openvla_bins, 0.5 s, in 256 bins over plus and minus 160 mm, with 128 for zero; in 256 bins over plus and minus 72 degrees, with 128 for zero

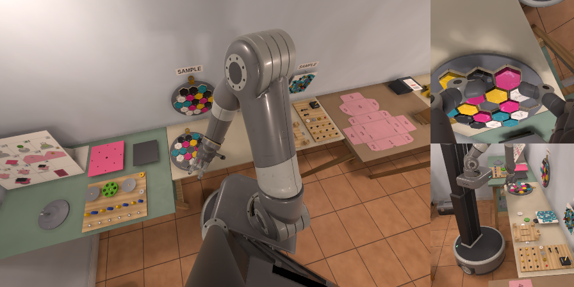R -72 88 879, -23 37 90, -40 81 -44, 47, tips 0 -36 158, 30 122 160, 0 34 161, -30 117 164. Base. Head 19 64. Camera 877, 0 -43 -90

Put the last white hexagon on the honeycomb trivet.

214 104 137 123 140 143 79 128 128 128 128 129 128 128 128 128 128 127 129 128 128 128 128 128
